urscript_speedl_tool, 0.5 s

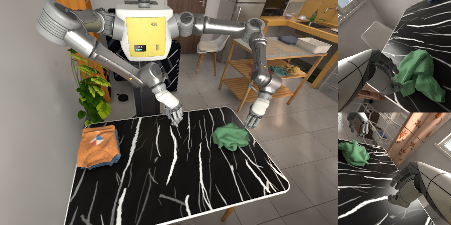R 41 527 539, 6 100 -5, 75 -8 -66, 24, tips 15 31 134, 25 71 136, 6 71 135, -11 71 131. L 457 608 604, 0 100 1, 51 -1 86, 25, tips 15 -30 134, 25 -71 135, 7 -71 135, -11 -71 131. Base. Camera 1461, 3 67 74, 100 -4 0

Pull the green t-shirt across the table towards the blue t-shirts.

speedl(in_tool([0.000, 0.000, 0.000, 0.00, 0.00, 0.00]), a=5) # right
rq_move(196) # right
set_thumb([0.000, 0.000, 0.000]) # right
set_index([0.000, 0.000, 0.000]) # right
set_middle([0.000, 0.000, 0.000]) # right
set_ring([0.000, 0.000, 0.000]) # right
speedl(in_tool([0.018, -0.032, 0.036, -0.01, 0.01, -0.58]), a=5) # left
rq_move(194) # left
set_thumb([0.000, 0.000, 0.000]) # left
set_index([0.000, 0.000, 0.000]) # left
set_middle([0.000, 0.000, 0.000]) # left
set_ring([0.000, 0.000, 0.000]) # left
set_base([0.000, 0.000, 0.000])
